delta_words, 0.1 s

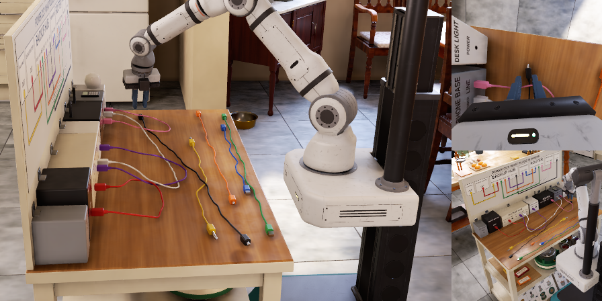R -261 654 2016, -10 96 24, 94 1 35, 22. Base. Camera 1471, 1 37 93, 100 -3 0

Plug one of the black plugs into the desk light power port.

R right 2 down 3 away 2 cw 2 B500500500
